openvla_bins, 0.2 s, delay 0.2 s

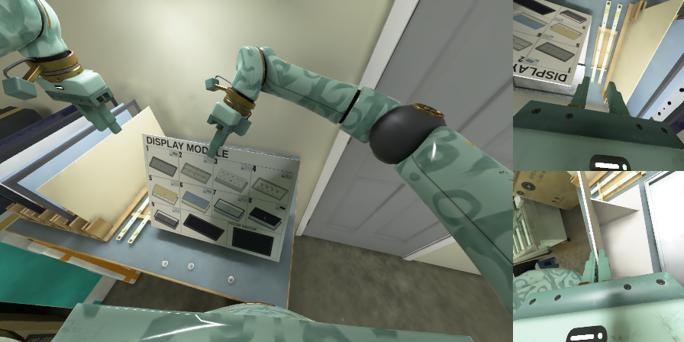R -109 -47 428, -52 77 38, 23 -30 93, 3. L -366 -109 420, 0 63 78, -97 -18 15, 32. Base. Head 4 48. Camera 562, 0 -67 -74

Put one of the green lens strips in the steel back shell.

161 127 114 133 140 140 1 128 139 142 128 128 128 75 128 128 128 128 128
